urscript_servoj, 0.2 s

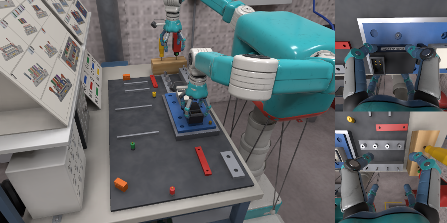R joints 94 85 -77 122 -71 88 12, 371 -310 199, 0 0 -100, -70 -71 0, 94, tips 0 -54 123, 54 0 123, 0 54 123, -54 0 123. L joints 98 40 -89 114 -85 73 46, 370 72 91, 3 -2 -100, 70 -72 3, 76, tips 0 46 123, 45 0 123, 0 -44 123, -43 0 123. Torso joints 459. Base. Camera 625 780 636, -17 -79 -60, -98 21 1
servoj([1.6473, 1.4814, -1.3487, 2.1350, -1.2362, 1.5428, 0.2075]) # right
rq_move(65) # right
set_thumb([0.000, -0.054, 0.123]) # right
set_index([0.054, 0.000, 0.123]) # right
set_middle([0.000, 0.054, 0.123]) # right
set_ring([-0.054, 0.000, 0.123]) # right
servoj([1.7126, 0.7025, -1.5492, 1.9911, -1.4801, 1.2710, 0.8077]) # left
rq_move(101) # left
set_thumb([0.000, 0.046, 0.123]) # left
set_index([0.045, 0.000, 0.123]) # left
set_middle([0.000, -0.044, 0.123]) # left
set_ring([-0.043, 0.000, 0.123]) # left
set_torso([0.459])
set_base([0.000, 0.000, 0.0000])

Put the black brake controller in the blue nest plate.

rq_move(64) # right
set_index([0.055, 0.000, 0.123]) # right
servoj([1.7050, 0.7123, -1.5569, 2.0220, -1.5290, 1.2444, 0.8392]) # left
rq_move(131) # left
set_thumb([0.000, 0.023, 0.119]) # left
set_index([0.011, 0.000, 0.113]) # left
set_middle([0.000, -0.010, 0.113]) # left
set_ring([-0.010, 0.000, 0.113]) # left
